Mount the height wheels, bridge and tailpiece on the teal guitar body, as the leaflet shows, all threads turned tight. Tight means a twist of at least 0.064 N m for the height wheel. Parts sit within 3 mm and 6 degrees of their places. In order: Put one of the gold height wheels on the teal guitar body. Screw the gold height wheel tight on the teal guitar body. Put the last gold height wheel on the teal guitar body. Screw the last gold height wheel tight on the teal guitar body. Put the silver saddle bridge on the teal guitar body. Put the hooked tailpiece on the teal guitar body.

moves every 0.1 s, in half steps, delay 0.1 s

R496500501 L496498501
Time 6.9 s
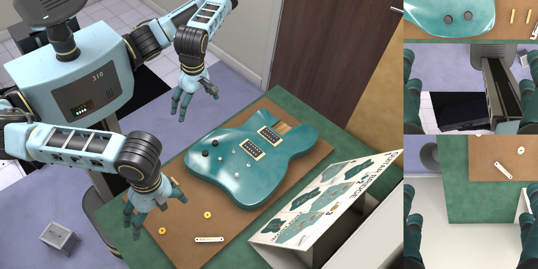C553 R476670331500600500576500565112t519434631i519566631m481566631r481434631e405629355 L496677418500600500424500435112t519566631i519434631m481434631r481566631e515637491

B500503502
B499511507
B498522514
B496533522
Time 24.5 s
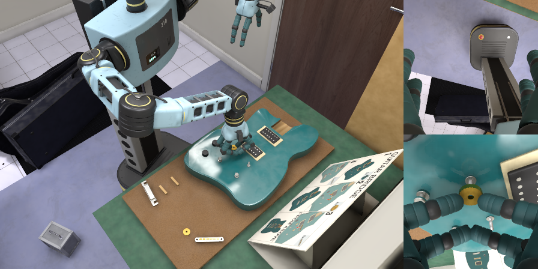C553 R529732411508597476595500531011t519486609i519514609m481506609r481494609e460655389 L540677504500600500448500415112t519566631i519434631m481434631r481566631e536637579

hold
hold
hold
R496500501
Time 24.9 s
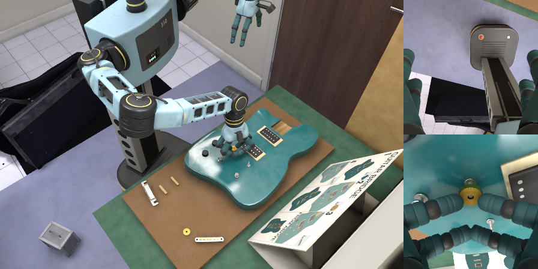C553 R529733411508597476595500531011t519486609i519514609m481506609r481494609e460655389 L540677504500600500448500415112t519566631i519434631m481434631r481566631e536637579

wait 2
R498506500
R498512500
R498516500
R496516501
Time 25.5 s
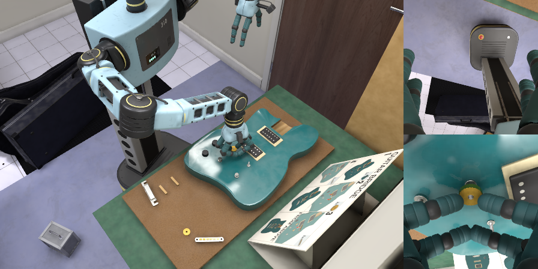C553 R529734411508597476595500531011t519486609i519514609m481506609r481494609e461656389 L540677504500600500448500415112t519566631i519434631m481434631r481566631e536637579

hold
hold
Rt500503498m500496497r500504497
Rt500504497i500493496m500495496r500505496
Ri500492495m500494495r500506495
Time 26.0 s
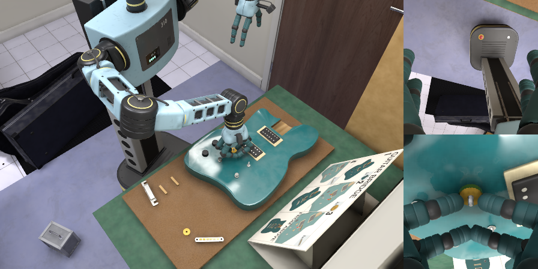C553 R529735411508597476595500531011t519486609i519514609m481506608r481494608e461657389 L540677504500600500448500415112t519566631i519434631m481434631r481566631e536637579

Rt500505497m500493495r500507495
R496502501498512500500t500506496i500490494m500492494r500508494
R492502499500532500500i500490493
R486502500500566500500m500492494r500508494
R480502501500604500500
R476502503500632500500
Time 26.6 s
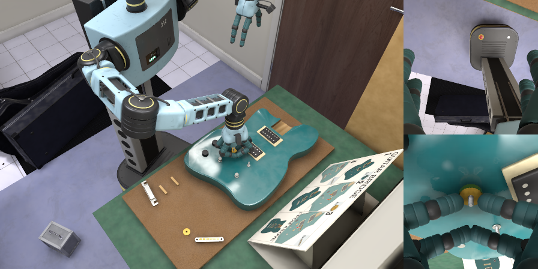C553 R528735410502597475600500509011t519487608i519514609m481505608r481494608e463657390 L540677504500600500448500415112t519566631i519434631m481434631r481566631e536637579

R475502508498646500500
R478502513498652500500e521510517
R480502517498654500500
R483502521498654500500
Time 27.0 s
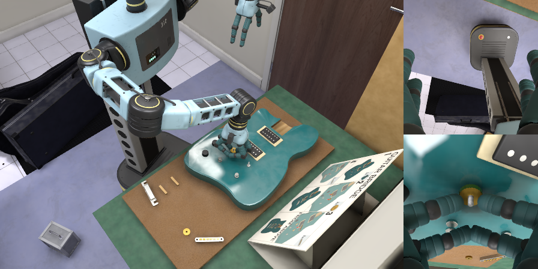C553 R524735412484597481576500434011t519486608i519514609m481505608r481495608e466659393 L540677504500600500448500415112t519566631i519434631m481434631r481566631e536637579

R487502522498654500500
R493502525500654502500
R497502525500654500500
R503502524500654500500e484506486
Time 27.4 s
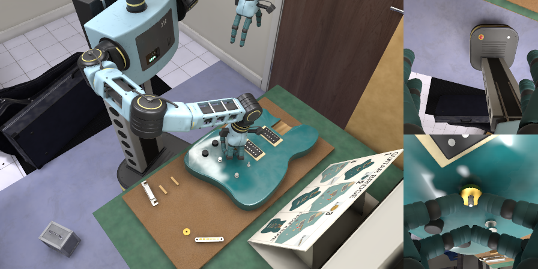C553 R522735416475597500499500400011t519487608i519514609m481505608r481495608e465662392 L540677504500600500448500415112t519566631i519434631m481434631r481566631e536637579

R509502521500654500500
R513502518500654502500
R516502516502654502500
R520502511502656500500
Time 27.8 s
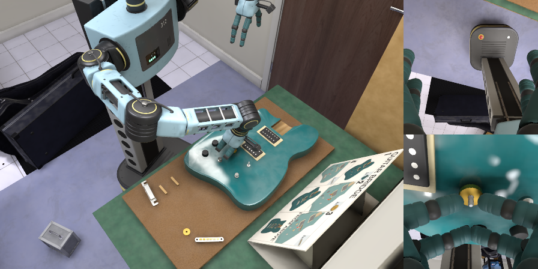C553 R524735420484597518423499436011t519487608i519514609m481505608r481495608e461662389 L540677504500600500448500415112t519566631i519434631m481434631r481566631e535637579

R521502505502656500500e467484478
R522502501502656500500
R522502495502654500500
R519502489502654500500
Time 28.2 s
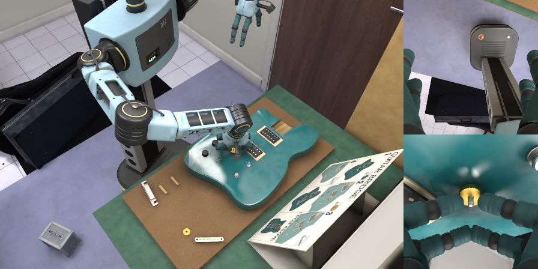C553 R528736421504597524402500517011t519486608i519514609m481505608r481495608e456658386 L540677504500600500448500415112t519566631i519434631m481434631r481566631e536637579

R516502486502654500500
R514502482502654500500
R509502479500654498500
R503502477500654498500e517456520
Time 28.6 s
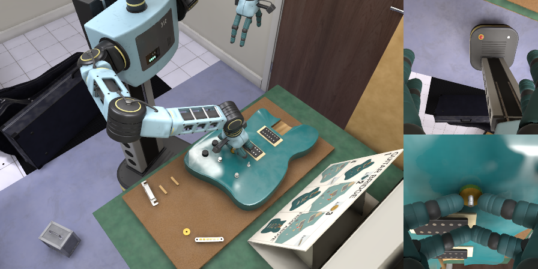C553 R532736418521597513450500586011t519486608i519514609m481505608r481495608e454653386 L540677504500600500448500415112t519566631i519434631m481434631r481566631e536637579

R499502476500654498500e526458527
R495502477500644498500e525476523
R491502481500624498500e522500515
R492502487500590498500
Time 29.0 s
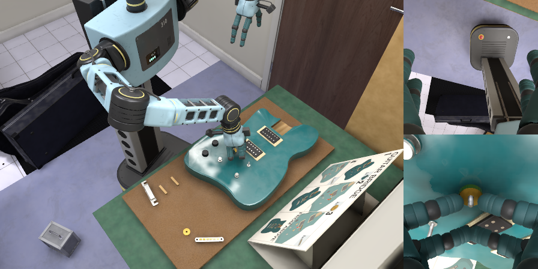C553 R532736414524597492530500595011t519486608i519514608m481505608r481495608e457648389 L540677504500600500448500415112t519566631i519434631m481434631r481566631e536637579

R493502493500554498500
hold
hold
hold
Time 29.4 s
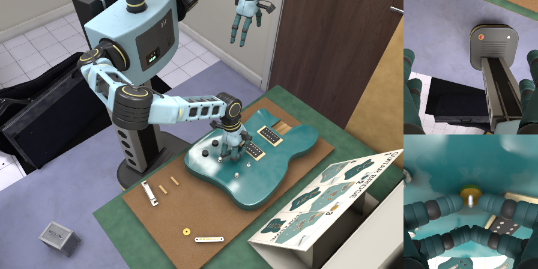C553 R531736413521597485558500581011t519486608i519514608m481505608r481495608e459648390 L540677504500600500448500415112t519566631i519434631m481434631r481566631e536637579

R498502500500500500500
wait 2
R498498500500496500500t500505497i500492495m500494495r500506495
R498496502498486500500t500502499i500497499m500498499r500502499
R501494508500446498500t500499500i500501500m500501500r500499500
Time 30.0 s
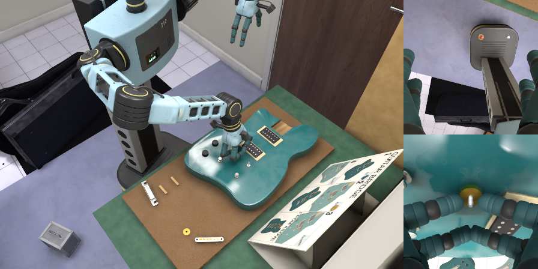C553 R531736413520597486558500582011t519486608i519514609m481505608r481494608e458649390 L540677504500600500448500415112t519566631i519434631m481434631r481566631e536637579

R502494516500404498500t500496500i500503500m500503500r500497500
R501496520500370498500t500496500i500504500m500504500r500496500
R499498522500356500500t500498500i500502500m500509500r500492500
R495500521500352500500r500492500
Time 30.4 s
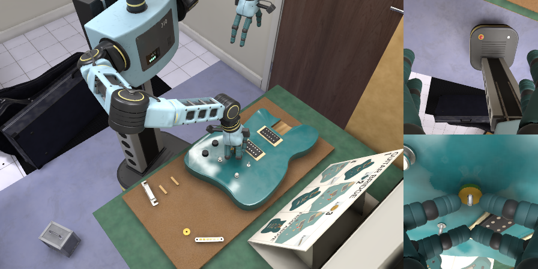C553 R532735415525597498509500600017t519483608i519516609m481509608r481491608e454651386 L540677504500600500448500415112t519566631i519434631m481434631r481566631e535637579

R493498521502350500500
R487500520502350500500r500497500e497534492
R482498517502350498500e508534499
R478498513502350498500e517528506
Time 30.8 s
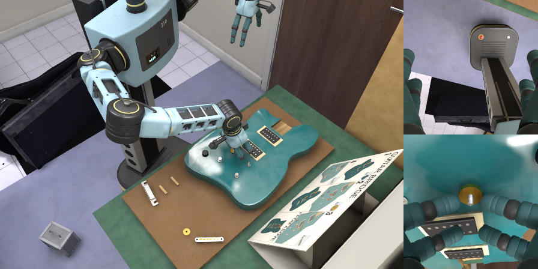C553 R531735419517597517432499573017t519483608i519517609m481516609r481484609e453657385 L540677504500600500448500415112t519566631i519434631m481434631r481566631e536637579

R477500509502348498500
R477500505502348500500
R476500501502348500500
R475498497502350500500
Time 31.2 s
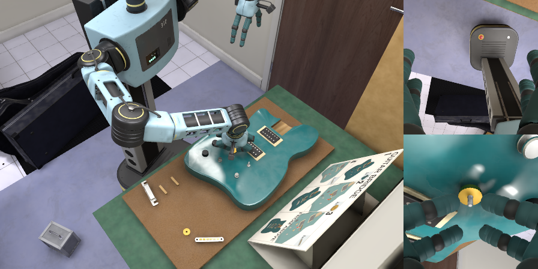C553 R527735421499597525400500497017t519483608i519517609m481516609r481484609e457661387 L540677504500600500448500415112t519566631i519434631m481434631r481566631e535637579

R477498491500350500500
R478498487500350500500
R483498482500350500500e536500527
R487500480500350500500e534496526
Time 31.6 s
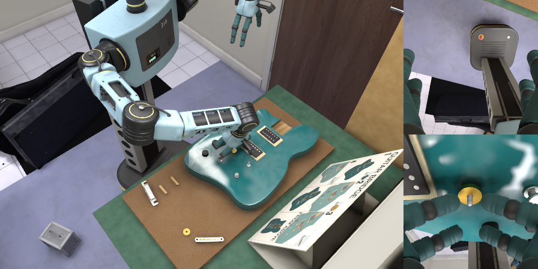C553 R523735419480597516437500423017t519483608i519517609m481516609r481484609e463663390 L540677504500600500448500415112t519566631i519434631m481434631r481566631e535637579

R491500479500350500500e525492521
R497500476500350500500e521490517
R501498478500352500500e512488511
R507498479500350500500e507484507
